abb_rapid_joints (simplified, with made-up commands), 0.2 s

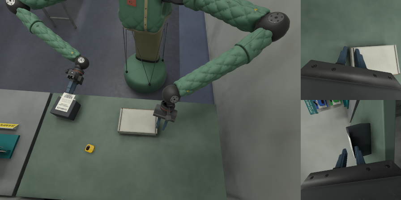R joints 76 65 -108 128 -24 -69 18, 741 -305 82, 99 -4 -14, -14 0 -99, 24. L joints 111 52 -124 110 63 -48 -116, 850 283 130, 56 -7 -82, -12 -99 1, 23. Torso joints 584. Base. Camera 1051 251 922, -40 -6 -92, -21 98 2
T_ROB_R: MoveAbsJ [76.3,64.5,-108.2,127.5,-23.9,-69.3,18.2], v10, fine, tool0;
T_ROB_R: g_MoveTo 24.1;
T_ROB_L: MoveAbsJ [110.7,52.0,-124.3,109.8,63.3,-48.2,-116.2], v10, fine, tool0;
T_ROB_L: g_MoveTo 23.5;
Set_torso [584.1];
Set_base [0.0,0.0,0.0];

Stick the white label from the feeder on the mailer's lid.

T_ROB_R: MoveAbsJ [76.2,63.9,-107.7,126.0,-23.5,-68.4,18.3], v80, fine, tool0;
Set_base [-0.1,0.0,0.0];
